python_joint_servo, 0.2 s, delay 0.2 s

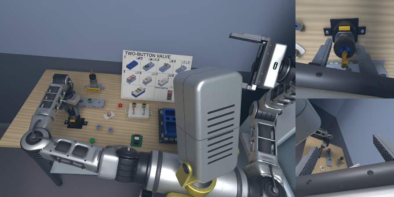R joints 99 8 -8 109 -91 85 -20, 257 -9 597, 13 99 -2, 67 -7 74, 110. L joints 46 95 -43 85 -87 94 165, 333 583 104, 0 0 -100, 11 99 0, 50. Torso joints 381. Base. Camera -186 158 856, 68 6 -73, 17 -98 8
right.servo_j([1.722, 0.141, -0.131, 1.898, -1.583, 1.480, -0.356])
right.gripper.move(0.110)
left.servo_j([0.811, 1.651, -0.749, 1.476, -1.525, 1.642, 2.883])
left.gripper.move(0.050)
torso.move(0.381)
base.move(0.000, 0.000, 0.000)

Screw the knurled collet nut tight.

left.servo_j([0.811, 1.651, -0.749, 1.476, -1.525, 1.642, 2.901])
left.gripper.move(0.010)
